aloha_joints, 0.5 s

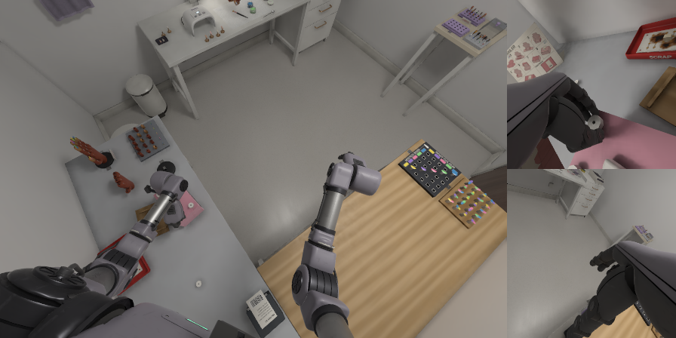R joints 20 -12 81 -12 -64 2, 597 -185 315, 0 0 -100, 100 0 0, 96, tips 15 -12 123, 26 105 124, 5 106 125, -16 106 122, -40 102 103. L joints -9 19 82 35 -107 -156, 198 386 133, 1 -1 -100, 89 46 0, 20, tips 15 -26 124, 22 -61 126, 5 -62 126, -12 -42 56, -28 -40 51. Torso joints 745. Base. Camera 212 21 1052, 34 14 -93, 38 -93 0
[-0.161, 0.339, 1.428, 0.618, -1.862, -2.718, 0.21, 0.015, -0.026, 0.124, 0.022, -0.061, 0.126, 0.005, -0.062, 0.126, -0.012, -0.042, 0.056, -0.028, -0.040, 0.051, 0.344, -0.204, 1.411, -0.217, -1.113, 0.036, 1.00, 0.015, -0.012, 0.123, 0.026, 0.105, 0.124, 0.005, 0.106, 0.125, -0.016, 0.106, 0.122, -0.040, 0.102, 0.103, 0.745, 0.000, 0.000, 0.000]

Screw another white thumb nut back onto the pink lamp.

[-0.295, 0.538, 1.488, 1.149, -1.496, -2.092, 0.34, 0.015, -0.022, 0.124, 0.023, -0.071, 0.125, 0.005, -0.070, 0.125, -0.012, -0.040, 0.065, -0.027, -0.037, 0.059, 0.344, -0.204, 1.411, -0.217, -1.113, 0.036, 1.00, 0.015, -0.012, 0.123, 0.026, 0.105, 0.124, 0.005, 0.106, 0.125, -0.016, 0.106, 0.122, -0.040, 0.102, 0.103, 0.745, 0.000, 0.000, 0.000]
